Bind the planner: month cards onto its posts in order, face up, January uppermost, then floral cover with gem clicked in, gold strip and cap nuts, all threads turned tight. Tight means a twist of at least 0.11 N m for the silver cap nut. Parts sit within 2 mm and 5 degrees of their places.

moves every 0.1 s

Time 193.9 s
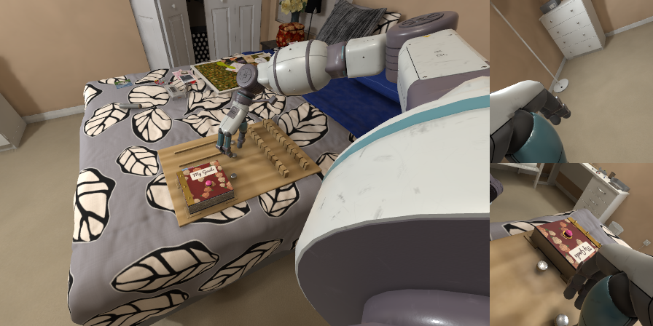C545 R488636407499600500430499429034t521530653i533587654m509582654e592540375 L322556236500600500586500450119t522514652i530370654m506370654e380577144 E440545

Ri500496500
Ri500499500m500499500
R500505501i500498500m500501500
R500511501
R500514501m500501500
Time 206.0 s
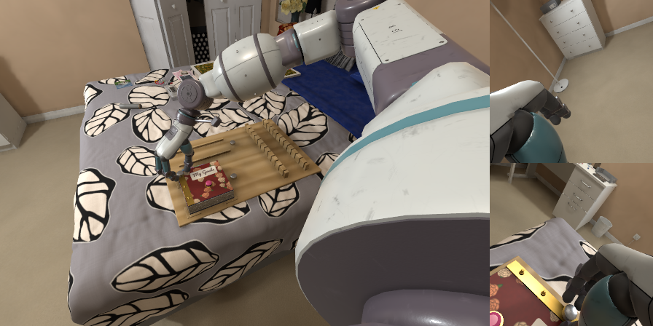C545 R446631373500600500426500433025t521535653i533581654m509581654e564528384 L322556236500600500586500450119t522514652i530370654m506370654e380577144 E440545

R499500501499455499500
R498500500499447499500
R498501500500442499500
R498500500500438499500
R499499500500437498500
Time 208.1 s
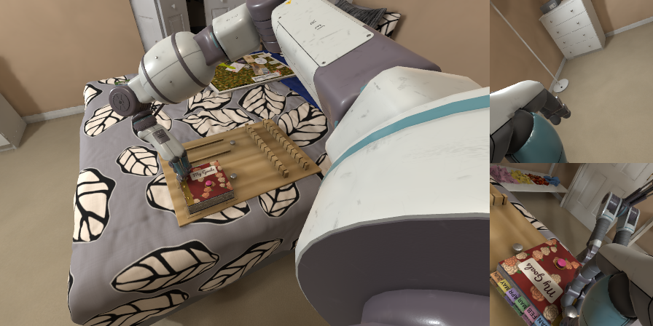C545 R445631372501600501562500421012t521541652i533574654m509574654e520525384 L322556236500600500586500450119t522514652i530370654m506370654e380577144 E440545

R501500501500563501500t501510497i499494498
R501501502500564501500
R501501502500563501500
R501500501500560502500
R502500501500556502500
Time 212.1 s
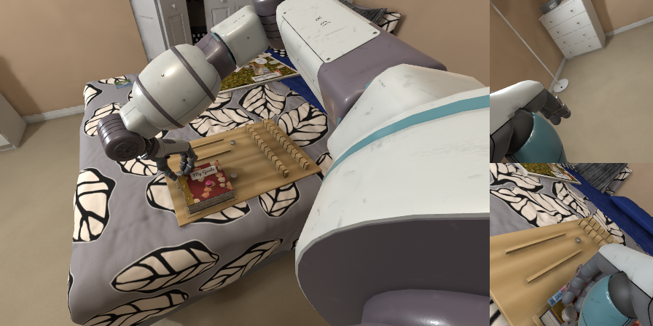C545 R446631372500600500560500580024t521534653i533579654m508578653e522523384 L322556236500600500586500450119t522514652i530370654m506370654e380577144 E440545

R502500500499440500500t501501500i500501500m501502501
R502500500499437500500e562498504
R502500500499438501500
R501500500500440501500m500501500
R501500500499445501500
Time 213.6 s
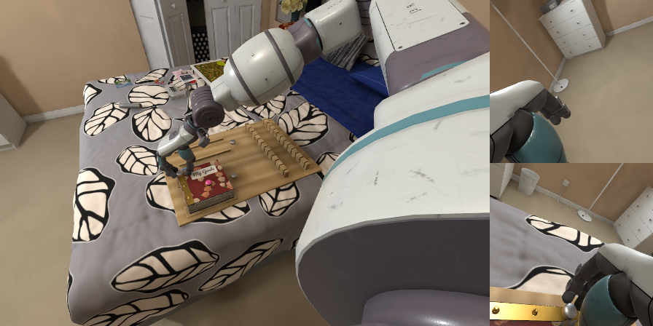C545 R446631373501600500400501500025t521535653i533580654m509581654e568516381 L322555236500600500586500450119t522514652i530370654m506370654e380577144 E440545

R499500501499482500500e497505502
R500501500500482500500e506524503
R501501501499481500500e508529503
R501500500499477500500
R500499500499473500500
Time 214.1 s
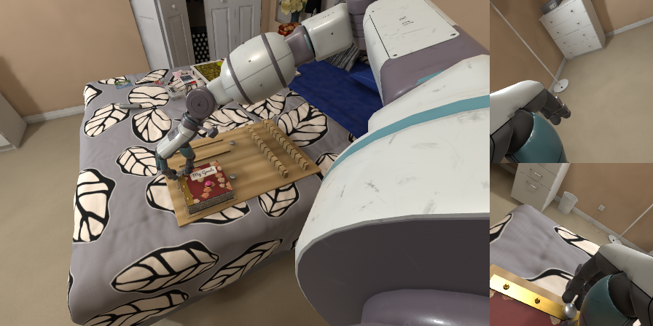C545 R446632373501600500407500463025t521535653i533580654m509581654e567524383 L322556236499600500586500450119t522514652i530370654m506370654e380578144 E440545

R499500500500471500500
R499500500500471500500
R499500500499464499500
R499500500499455499500
R498501500499447499500
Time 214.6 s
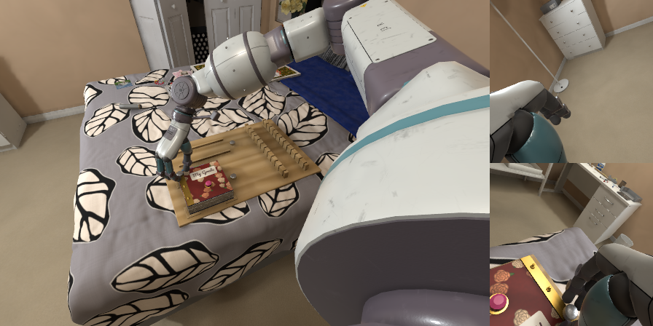C545 R445631373500600500445500417025t521535653i533580654m509581654e555527385 L322556236499600500586500450119t522514652i530370654m506370654e380577144 E440545

R498501500500442499500
R498500500500438499500
R498500500500437499500
R499500499500437498500
R499500500501437498500
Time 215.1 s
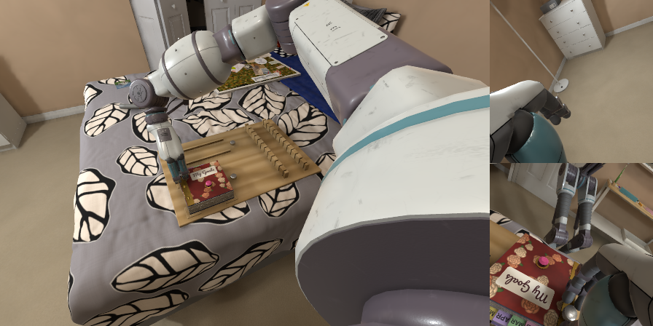C545 R445632372499600499536499407025t521535653i533580654m509581654e525526385 L322556236500600500586500450119t522514652i530370654m506370654e380577144 E440545

R500500500501436498500t500504500i500498500m500497500
R500499500502436499500t500505500i500496500m500496500
R500499500502448499500t500505500m500496500
R500499501502471499500t500505500i500496500m500496500
Rt500500499i500496500m500496500
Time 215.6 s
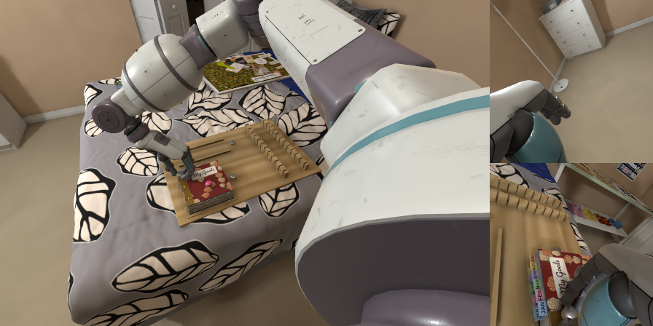C545 R445632372500600499598500481017t522539654i533577654m509577654e511521381 L322556236500600500586500450119t522514652i530370654m506370654e380577144 E440545

Rt500500499i500496500m500496500
Ri500496500m500495500
Rt501506499i500500499m500499500
R500500500500503500500t501512498i500499499m500498498
R500500501501522500500t501516496i499497498m499496497
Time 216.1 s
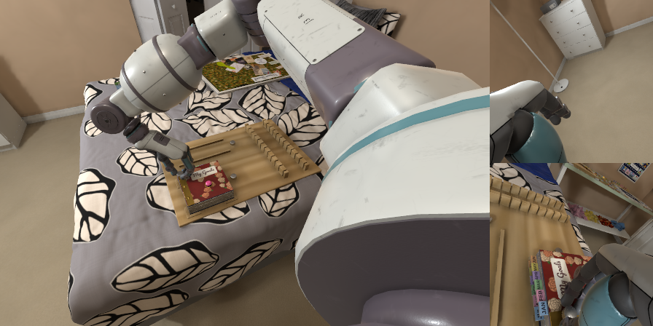C545 R445632372500600500598499480013t521540653i534574654m509574654e510521381 L322556236500600500586500450119t522514652i530370654m506370654e380577144 E440545

R500501501501546500500t501512497m499496498
R501501502501560500500t502512497i499495499
R502500502500563501500m500495498
R502500501500563501500
R502501501500563501500i499494498
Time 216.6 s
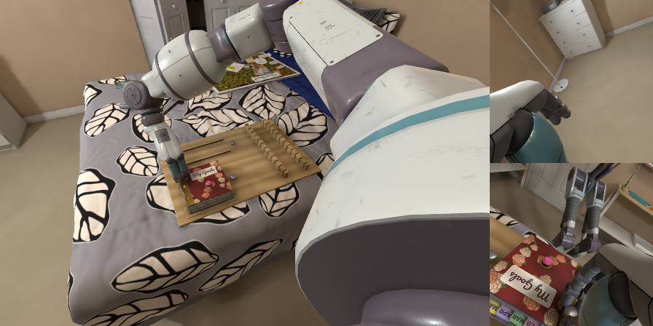C545 R445631373501600501533501406011t521542653i534574654m509574654e524525384 L322556236500600500586500450119t522514652i530370654m506370654e380577144 E440545

R502501501500564501500
R502501501500563502500
R502500501500560502500
R502500501500556502500
R501501500500549502500
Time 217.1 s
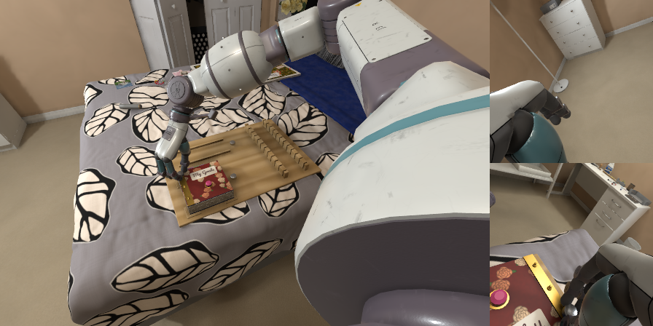C545 R445632373502600501435502424011t521543653i534575654m509574654e554526385 L322556236500600500586500450119t522514652i530370654m506370654e380578144 E440545

R501501500500539502500
R501500501500532501500
R501500501501530501500
R500501500501529501500
R500500500501525501500
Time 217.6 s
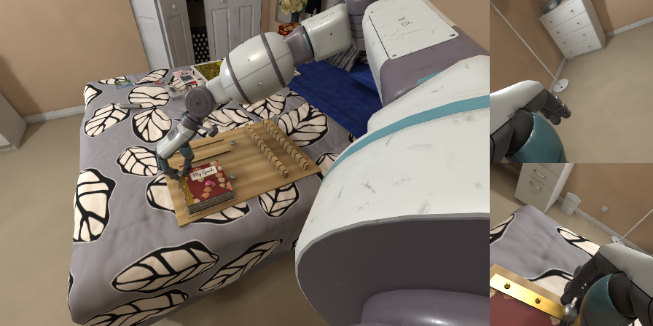C545 R446632373501600500405501470011t522542653i534575654m509573654e567524383 L322556236500600500586500450119t522514652i530370654m506370654e380578144 E440545

R500500500500522501500
R500501500500520500500e504491498
R500500500501520500500
R500500500501520500500t501509497m500497499
R500500500501521500500t501510497i498492498
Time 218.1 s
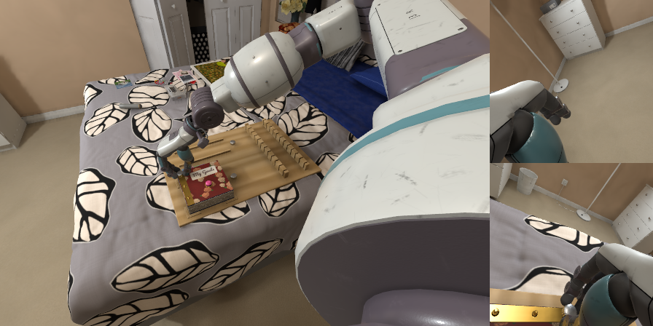C545 R446631373501600500400501505011t522542653i534575654m509573654e570520382 L322556236500600500586500450119t522514652i530370654m506370654e380577144 E440545

R500501501500524500500
R500500501501528501500t501509498i498493498
R500500501501530501500t501511497m500496498
R500500501501531501500
R499500501501535500500
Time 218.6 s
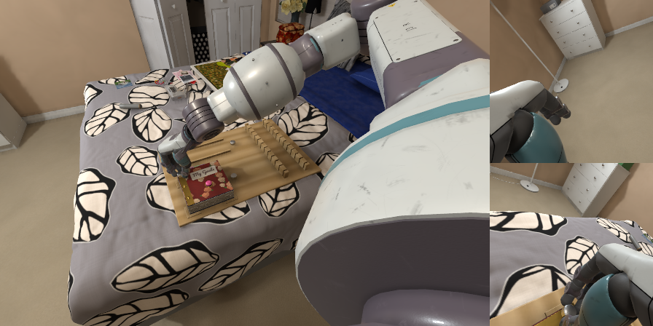C545 R446631372500600499415500553011t522542653i534575655m509573653e571526382 L322556236500600500586500450119t522514652i530370654m506370654e380577144 E440545

R499500501501541500500m500497499
R499500500501546500500
R499500500501552499500
R499500500501558499500e426492504
R499500501501561499500
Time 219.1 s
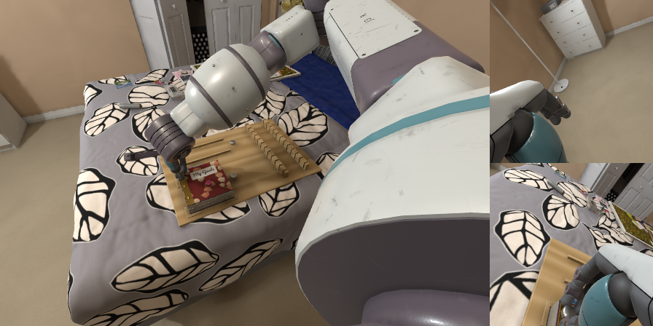C545 R446631372499600499478501597012t521541653i533574654m509572653e546522385 L322555236499600500586500450119t522514652i530370654m506370654e380577144 E440545

R499500501501562498500
R499500501501563498500
R499500500501559498500t501510497i499496498m500499499
R499500500500539498500t501504499i500499500m500499500e471508497
R500500500500518498500t501500500i500501500m500500499
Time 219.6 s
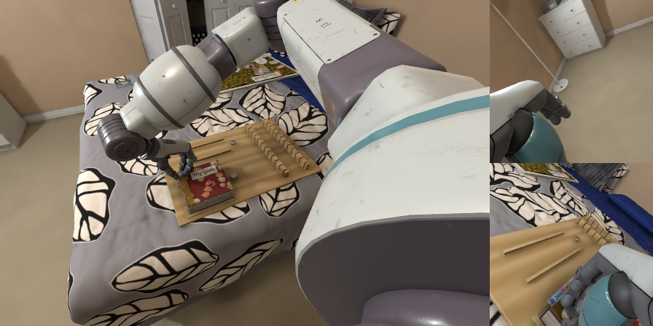C545 R446631372500600500570500572013t520539653i533574654m509573654e521524384 L322556236500600500586500450119t522514652i530370654m506370654e380578144 E440545

Rt501499500i500501500m500500499
Ri500502500m500501500
Rt501500500i500502500
Rt501498500i500504500m500503501
Rt502496499i500505500m500506500
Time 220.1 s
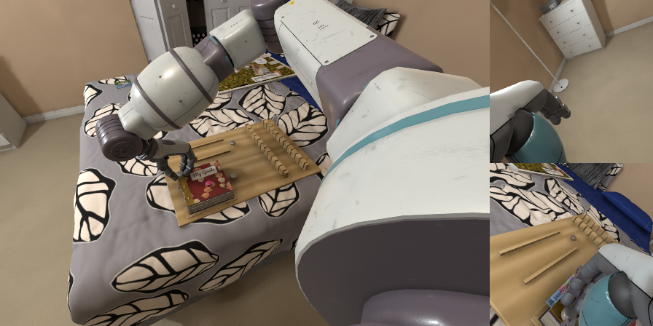C545 R446632372500600501571499570018t520537654i533577654m509575654e519525384 L322556236500600500586500450119t522514652i530370654m506370654e380577144 E440545

Rm500506500
R500500500t501499500m500505501
R500500500499487500500
R500500500499463500500
R501500500499445500500
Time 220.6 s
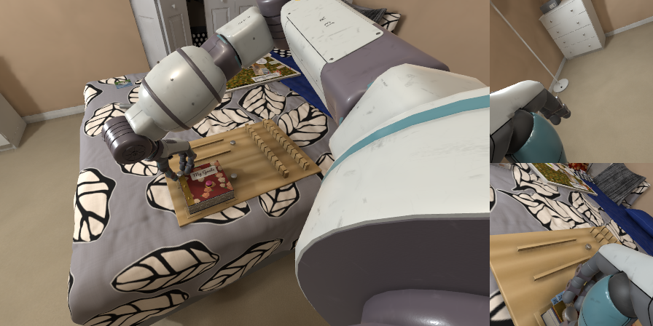C545 R446632372501600500545500589025t522535653i533580654m509580654e523523384 L322556236500600500586500450119t522514652i530370654m506370654e380577144 E440545

R502500500499438500500e555495505
R502500500499437501500
R502500500499438501500
R501500500499441501500
R501500500499447501500
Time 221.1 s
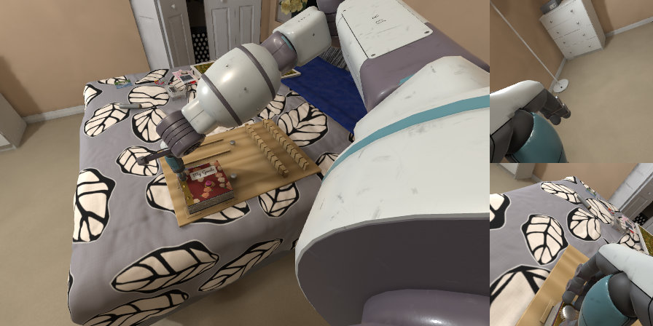C545 R446632373502600500444501583025t522535653i533580654m509580654e553523385 L322556236500600500586500450119t522514652i530370654m506370654e380577144 E440545

R501500500499451502500e559515492
R500500500499457502500
R501500501499464501500
R500500501499468501500
R500500500498470501500
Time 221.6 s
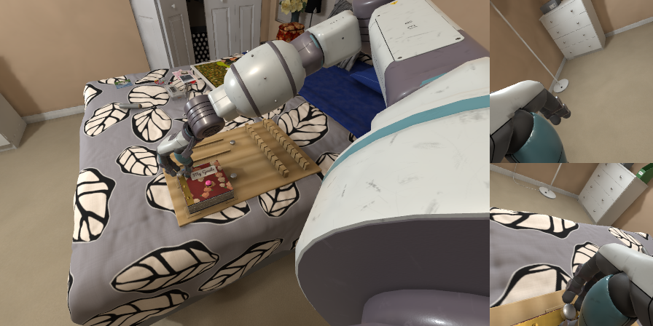C545 R446632373501600501404501529025t522535653i533580654m509580654e571525382 L322556236500600500586500450119t522514652i530370654m506370654e380577144 E440545

R500500500498472501500
R499500500499477500500
R500500501499480500500
R500500501499482500500
R499499501499482500500e491493501
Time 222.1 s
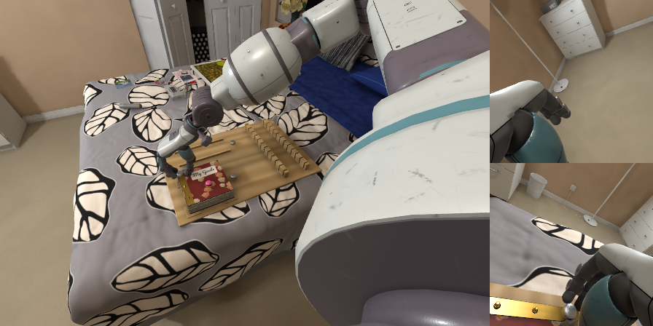C545 R446631373501600500400501494025t522535653i533580654m509580654e567516382 L322556236500600500586500450119t522514652i530370654m506370654e380577144 E440545

R499500501499482500500e501511502
R500500500499482500500e508523502
R501501500500480500500
R500500500500475500500
R499500500499472500500
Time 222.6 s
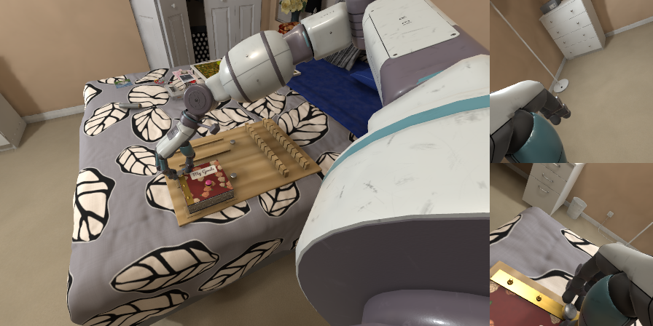C545 R446631373500600501411501455025t522535653i533580654m509580654e567523383 L322555236499600500586500450119t522514652i530370654m506370654e380577144 E440545

R499501500499471500500
R499500500499469500500
R499500500499460499500
R499500500500452499500
R498501500500445499500
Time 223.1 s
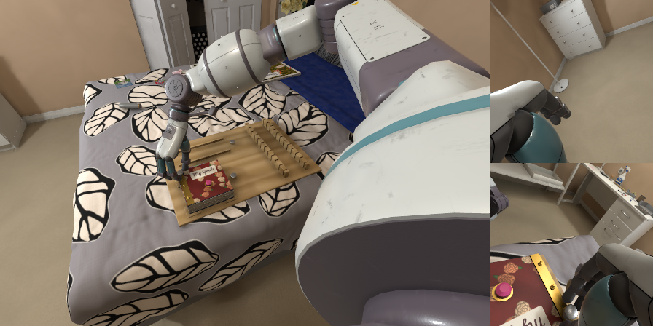C545 R446630373499600500460500409025t522535653i533580654m509580654e553526385 L322555236499600500586500450119t522514652i530370654m506370654e380577144 E440545

R498501500500440499500
R498501500499437499500
R499500500500437498500
R500500500501437498500
R499499500501437498500t500502500m500499500
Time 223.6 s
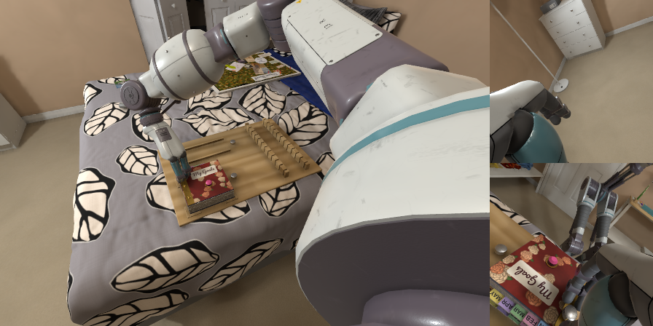C545 R445631372499600499563500422025t522535653i533580654m509580654e523524384 L322555236500600500586500450119t522514652i530370654m506370654e380577144 E440545

R500500499501436498500t500506500i500497500m500496500
R500500500502438499500i500496500m500495500
R500500501502457499500t500505500m500495500
R500499501502480499500t499500500i500496500m500495500
Ri500496500m500495500
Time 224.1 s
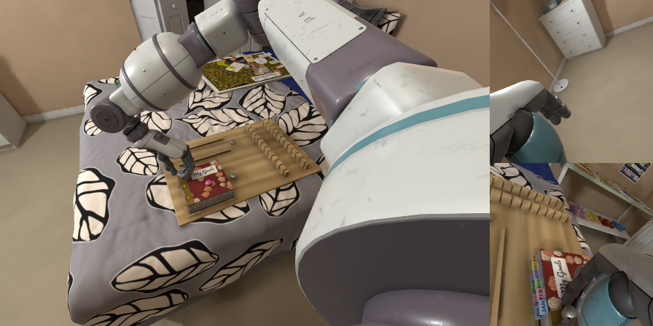C545 R445631372500600499599500484015t522539654i533576654m509574655e511520381 L322555236500600500586500450119t522514652i530370654m506370654e380577144 E440545

Ri500496500m500495500
Rt500504499i500501500m500499499
Rt501509497i500499499m500498498
R500500501501510500500t501514496i499497498m500496497
R500500501501532500500t501515496i499494498m500494497
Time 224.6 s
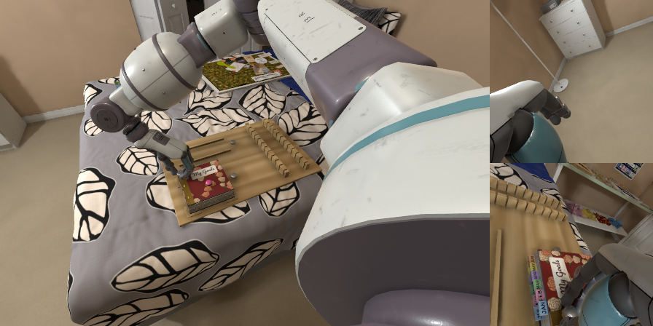C545 R445631372501600500598500480013t521541653i534575654m509573654e510520381 L322555236500600500586500450119t522514652i530370654m506370654e380577144 E440545

R501500502500552500500t501513497
R501500502500562501500t502512497
R501500502500564501500
R502500502500563501500
R502500502500563501500
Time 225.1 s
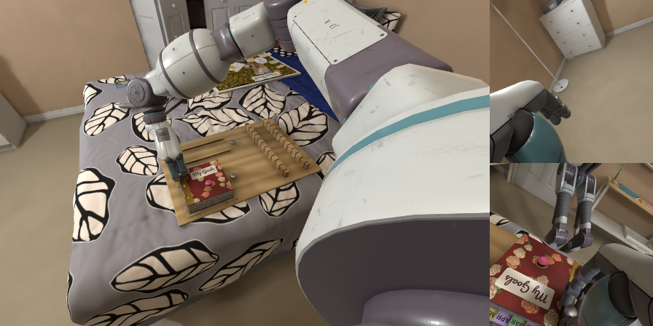C545 R445631373501600501525501403012t521541653i534574654m509573654e527525385 L322555236500600500586500450119t522514652i530370654m506370654e380577144 E440545

R502500501500564501500
R502500501500562501500
R502500501500558501500
R502501501500554502500
R502500500500545502500
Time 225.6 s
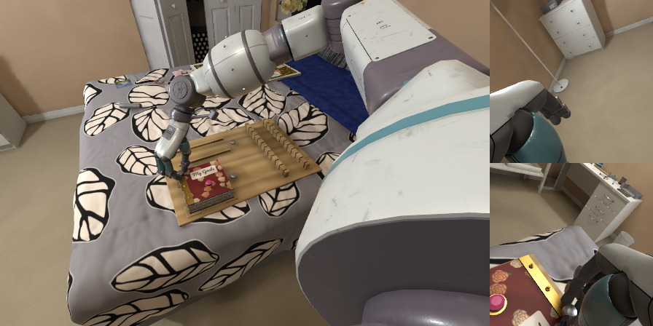C545 R445631373502600500430501428011t522542653i534575654m509573654e556526385 L322555236500600500586500450119t522514652i530370654m506370654e380577144 E440545

R502500500500536502500
R501501500501531501500
R501500500501530501500
R501500500501527501500
R501500500501524501500
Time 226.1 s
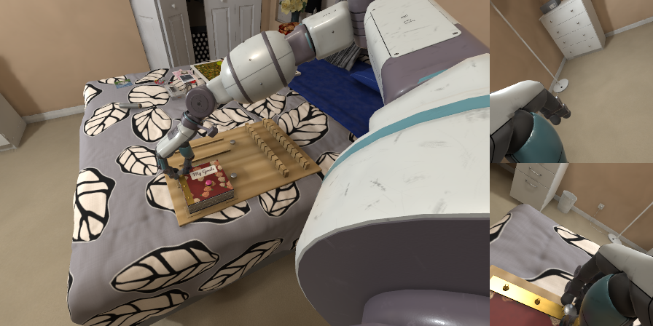C545 R446631373501600500404501473011t522542653i534575654m509573654e568522383 L322555236500600500586500450119t522514652i530370654m506370654e380577144 E440545

R500500500501521500500e502486498
R500500500500520500500
R501500500500520501500e507503498
R501500500501520501500t501510497m499495498
R500500500501522500500t501508498i499494499m500496499
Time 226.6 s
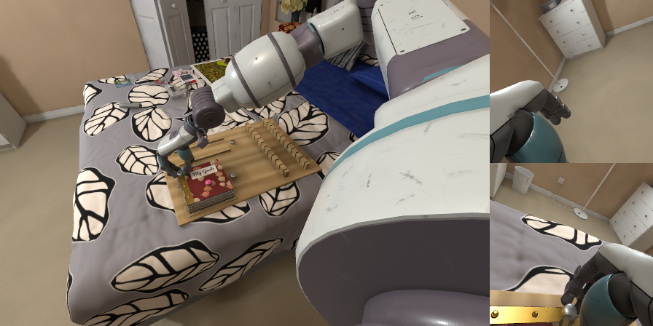C545 R446630372501600500400501508011t522542653i534575654m509572654e571520382 L322555235500600500586500450119t522514652i530370654m506370654e380577144 E440545

R500500500501526500500t501509497i499494498
R500500500501529500500t501510497i499493498m500495498
R500500500501530501500t501511497
R499500500501532501500
R499499500501538500500i498493498
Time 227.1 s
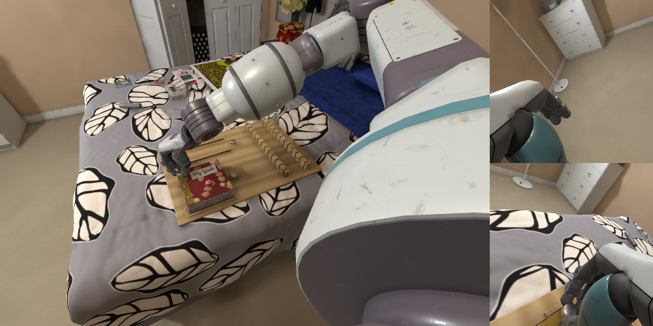C545 R446631372500600500418500557011t522541653i534575654m509572654e570526382 L322555235500600500586500450119t522514652i530370654m506370654e380577144 E440545

R499499500501543500500
R499500500501549500500
R499500500501554500500e434491506
R498500500501559499500
R498500500501561499500
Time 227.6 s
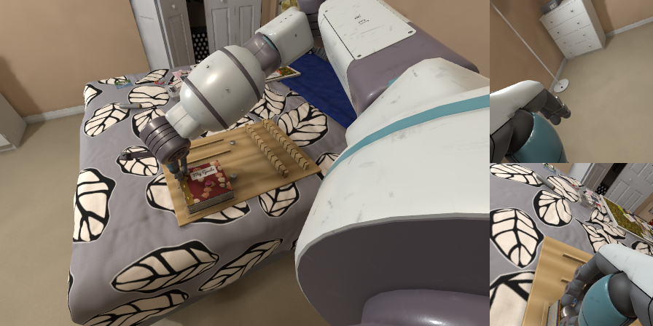C545 R446632372499600499497501600011t522540653i533574654m509571653e543523386 L322556236499600500586500450119t522514652i530370654m506370654e380577144 E440545

R498500500501562499500
R498500501501563498500
R499500500500553498500t501508498i500497499m500499500
R499500500500530498500t501501500i500501500m500499500e478507498
R499500501500511499500t501499500m500500499
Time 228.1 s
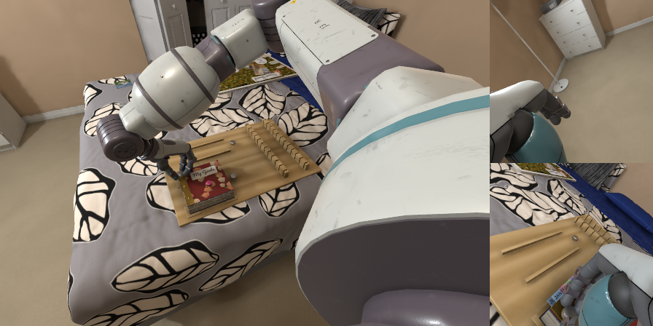C545 R446632372500600501571499571013t520539654i534574654m509572654e520525384 L322556236500600500586500450119t522514652i530370654m506370654e380577144 E440545

R500500501t501499500i500501500m500500499
Rt501500500i500501500m500501500
Rt501500500i500502500m500501500
Rt501496500i500505500m500505500
Rt501496499i500505500m500509500
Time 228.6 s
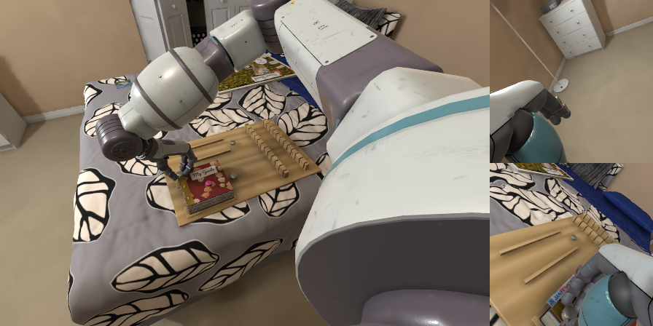C545 R445632372500600501571499570020t521536654i534578654m509575653e519525384 L322556236500600500586500450119t522514652i530370654m506370654e380577144 E440545

Rm500509500
Rt500500499m500505501
R500500500499490500500t500501500m500501501
R500500500499468500500
R501500500499449500500m500499500
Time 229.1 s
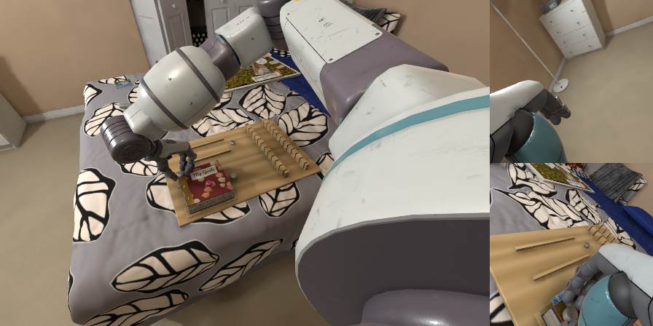C545 R445632372501600500557500582026t522535653i534580654m509582654e522524384 L322556236500600500586500450119t522514652i530370654m506370654e380577144 E440545

R502499499500442500500e549494505
R502499500500441501500
R502500500499440501500
R502501500499442501500
R502500500499446501500
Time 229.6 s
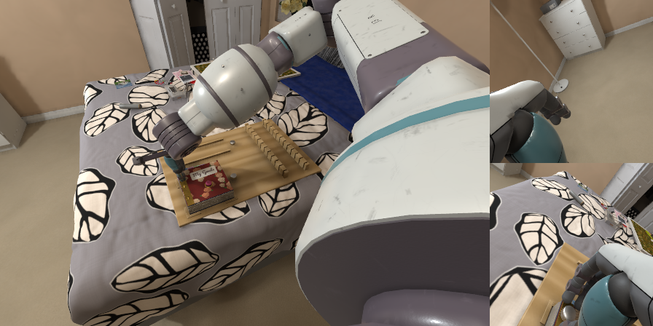C545 R446632372502600500451501587025t522535653i534580654m509581654e551523385 L322556236500600500586500450119t522514652i530370654m506370654e380577144 E440545

R501500500499450501500e563515493
R500500501499456501500
R501501501499461501500
R500500501498464501500
R500500500498469501500
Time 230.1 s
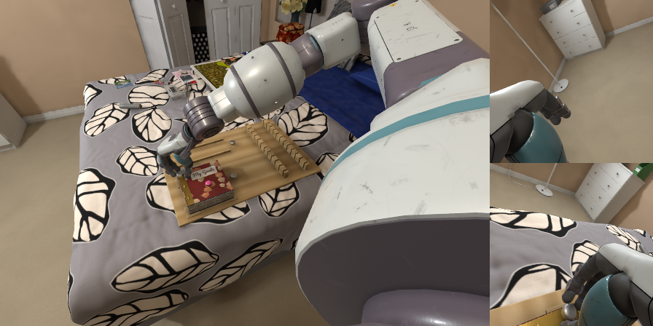C545 R446632372502600501405501532025t522535653i534580654m509581654e571526382 L322556236500600500586500450119t522514652i530370654m506370654e380577144 E440545

R499500501498475501500
R500500501499480501500
R500500500499481500500e489479500
R500500500499481500500
R499500501499482500500
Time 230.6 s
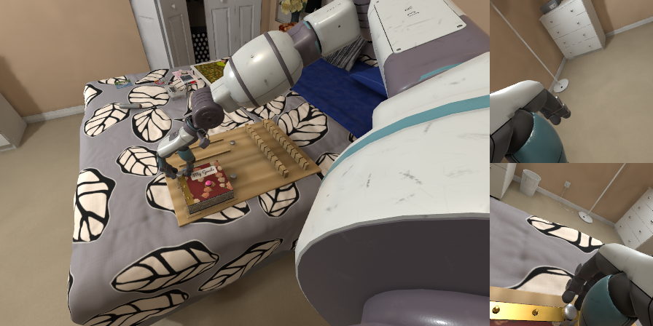C545 R446632373500600500400500496025t522535653i534580654m509581654e568518382 L322556236500600500586500450119t522514652i530370654m506370654e380577144 E440545

R500501501499482500500e494499501
R500501501500480499500e505518502
R501501500500478499500
R500499500499478500500
R499499500499478500500
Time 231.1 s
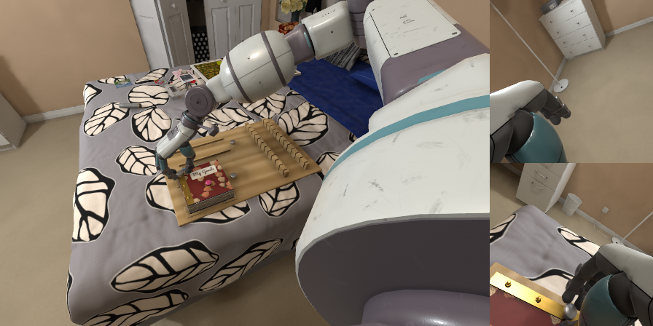C545 R446631373501600500408501461025t522535653i534580654m509581654e567522382 L322555235500600500586500450119t522514652i530370654m506370654e380577144 E440545

R499500500499477500500
R499500500499471500500
R499500500499463500500
R499501500499457500500
R499501500500450499500
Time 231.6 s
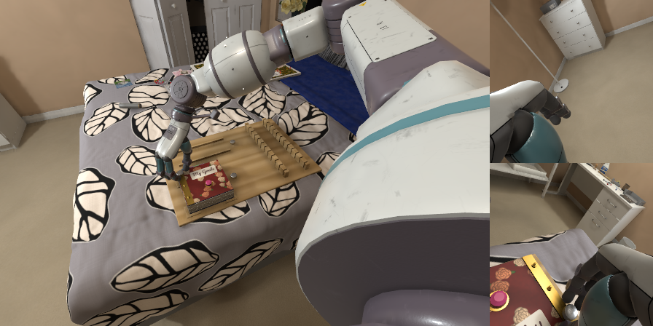C545 R446631373500600500447500415025t522535653i534580654m509581654e557526385 L322555236499600500586500450119t522514652i530370654m506370654e380577144 E440545

R499501500500444499500
R498500500500441499500
R498500500500441498500
R498500500500441498500
R499500500501441498500t500502500i500499500m500498500
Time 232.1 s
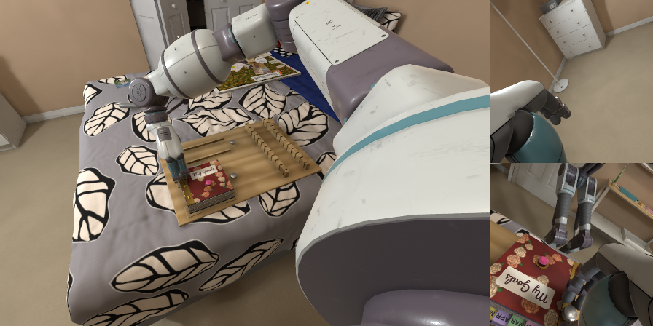C545 R445631372499600499545499411025t522535653i534580654m509581654e528525385 L322555236500600500586500450119t522514652i530370654m506370654e380577144 E440545

R500500500501440499500t500504500i500496500m500495500
R500499500501445499500t500504500
R500499500502466498500t500504500i500496500m500495500
R500500501502487498500t500504500i500496500m500495500
Rt499499500i500496500m500495500
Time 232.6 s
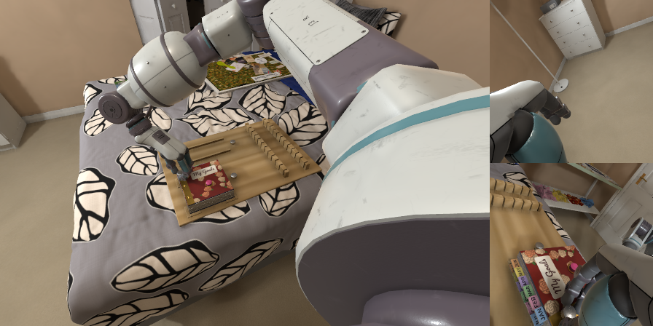C545 R445631372501600499589499454015t522539653i534575655m509574655e513522382 L322555236500600500586500450119t522514652i530370654m506370654e380577144 E440545

Ri500501500m500495500
R500500501501500500500t500504499i500499499m500499499
Rt501510498i499498499m500498498
R500500501501514500500t501514496i499494498m500495497
R500500501501537500500t501509498i499496499m500496498
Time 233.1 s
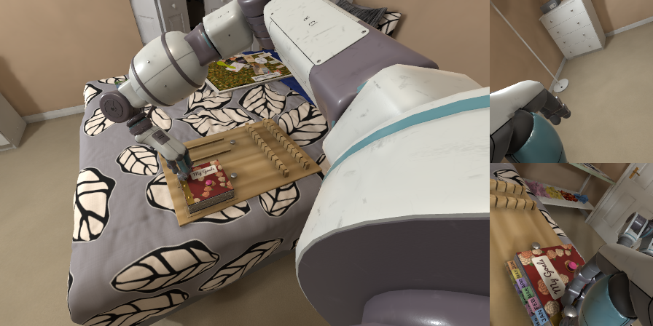C545 R445631372501600500582500443012t521541653i534575654m509573654e514522382 L322555236500600500586500450119t522514652i530370654m506370654e380577144 E440545

R501500502501554501500m500495498
R502500502500559501500t501509498i499495499
R502500502500559501500t502510497m499494498
R502500501500560501500t502511497i499494499
R502500501500560501500t503511497
